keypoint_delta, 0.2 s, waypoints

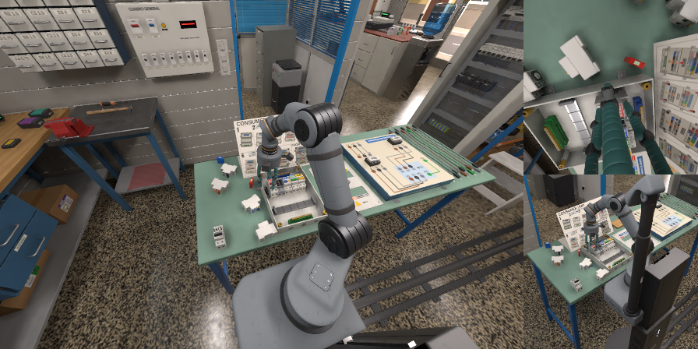R 27 650 545, -2 100 -2, -73 0 69, 53. Base. Camera 734, 0 73 68, 100 0 0

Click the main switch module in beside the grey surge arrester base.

R501505500494500506506500494
